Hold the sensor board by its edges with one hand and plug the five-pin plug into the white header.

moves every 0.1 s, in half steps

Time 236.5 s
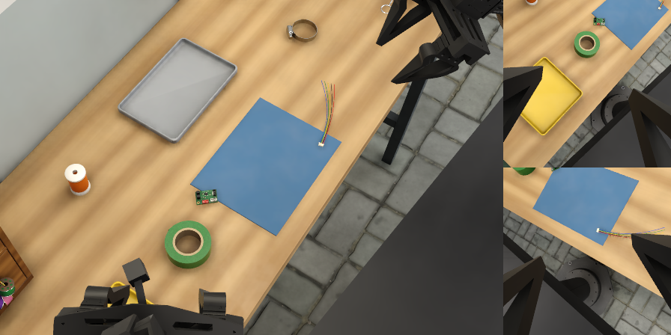C560 R547670388448584487482504598066 L481656304499580560599509490066

R496486499499500504500 L501492503502500501500
R496490499494508501500 L498494511501508506500
R493496503488522497496 L494496523499520516495
R492502504478540490500 L493498536497538527500
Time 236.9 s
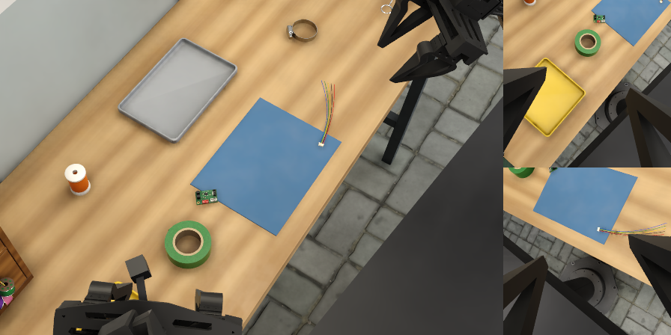C560 R547670388449585487489508599062 L480658305499581559598513484061

R493504507468556486500 L489498548496552538497
R493502507464568486500 L491500554494562544500
R493502507462574484495 L493502558495566547500
R492502504462574484500 L496506560495568547500
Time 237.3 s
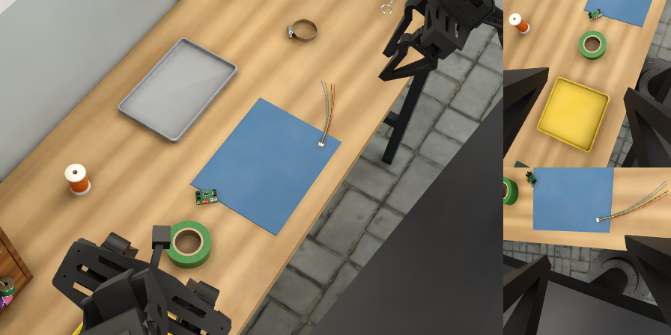C560 R547673389453587489524525594057 L479660311499584555583531454058

R492502504464574486500 L498510561495568547495
R493502507464574486500 L498512564496568545500
R494500506464576486496 L500514565496570545500
R496500507466576487500 L500514565494570544500
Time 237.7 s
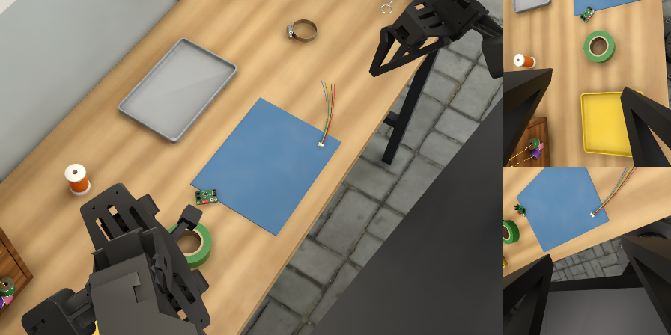C560 R547676390458590490568538563053 L479665321499586550542546422053

R496502507466576487500 L504516563494570544495
R494502508468576486500 L506520564496572543500
R492502509468578486496 L509522566496572543500
R493502507470580487500 L511526567497572541500
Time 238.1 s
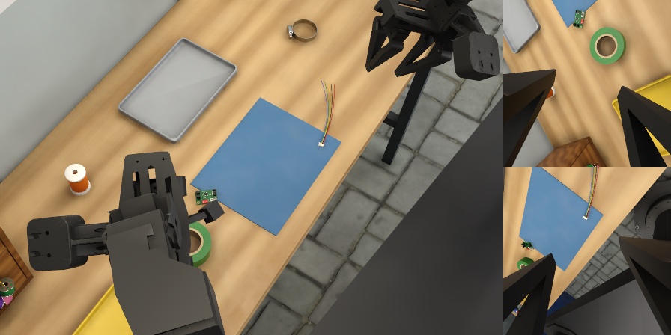C560 R547678391463592492591538518049 L480670330498589546495546411048

R494502506470580487500 L513528567495572540500
R494502506472578488500 L514532565495574540500
R493500507472578488496 L514534565496574538497
R494500508473580489500 L514538565496574538500
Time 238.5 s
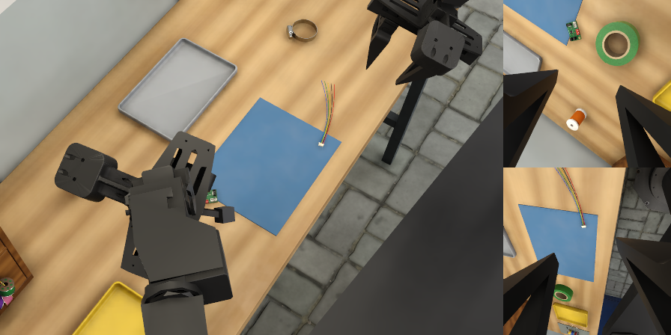C560 R547680392467594493591529469045 L482678339497591542448535422045

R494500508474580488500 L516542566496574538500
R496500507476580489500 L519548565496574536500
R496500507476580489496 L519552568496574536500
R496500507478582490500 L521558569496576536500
